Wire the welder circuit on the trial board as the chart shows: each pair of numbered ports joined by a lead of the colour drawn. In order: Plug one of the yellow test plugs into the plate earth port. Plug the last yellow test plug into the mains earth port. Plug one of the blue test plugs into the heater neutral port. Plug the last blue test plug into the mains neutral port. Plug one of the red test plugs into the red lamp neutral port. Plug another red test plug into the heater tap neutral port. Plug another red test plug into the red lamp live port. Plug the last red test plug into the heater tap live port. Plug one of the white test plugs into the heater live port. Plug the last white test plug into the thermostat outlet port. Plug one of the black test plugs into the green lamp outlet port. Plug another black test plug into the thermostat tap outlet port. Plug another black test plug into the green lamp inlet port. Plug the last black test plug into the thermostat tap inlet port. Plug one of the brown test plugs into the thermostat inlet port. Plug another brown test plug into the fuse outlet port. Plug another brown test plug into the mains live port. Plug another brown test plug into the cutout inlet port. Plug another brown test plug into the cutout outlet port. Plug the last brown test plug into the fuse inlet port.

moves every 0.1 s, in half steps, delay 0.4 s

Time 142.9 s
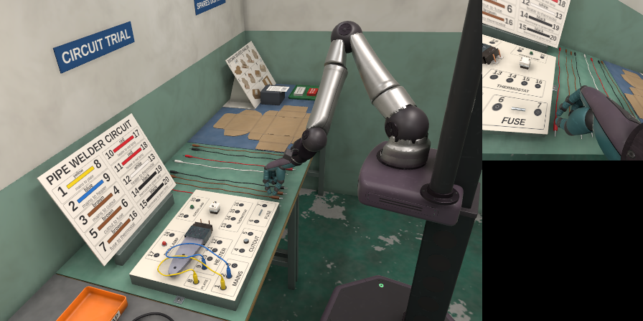C531 R513686520484596479422500562000t515539625i521555625m506544575r490540567l479539559e579574567

R501540496e475550517
R503534497e482544514
R502528499e485538511
R502526499e487532509
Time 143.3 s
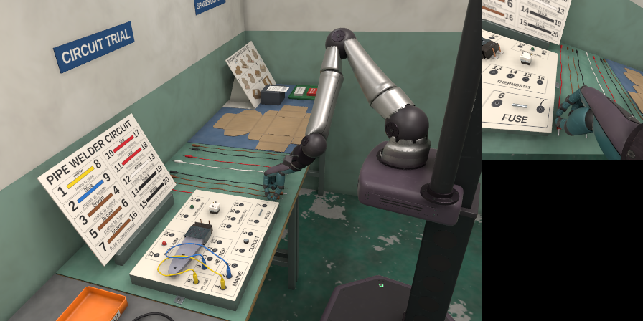C531 R513692519484596479422500562000t515539625i521555625m506544575r490540567l479539559e574581570

hold
R502510500
R504502507
R507502514t499500499i500500501
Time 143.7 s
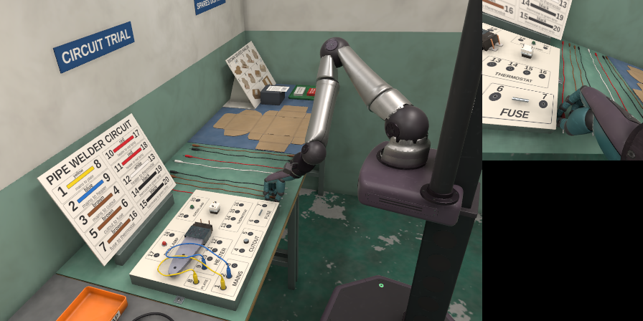C531 R513698518484596479422500562000t515539625i521555625m506544575r490540567l479539559e571588572

R507502520
R509502523t496500499
R511500521t495500500
R511500521t494499500
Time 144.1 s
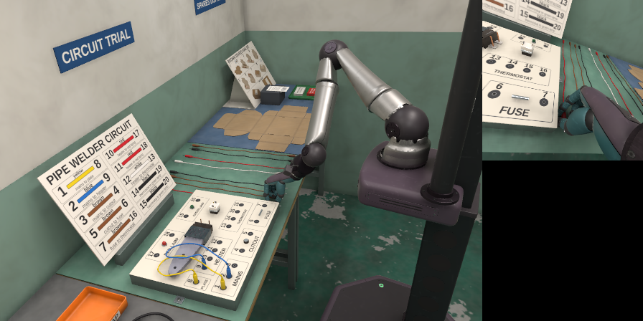C531 R513699519484596479422500562000t517539625i521555625m506544575r490540567l479539559e571589572

Rt494498501
R506498508
R501484502t498497502
R500466500500498500500t499496502
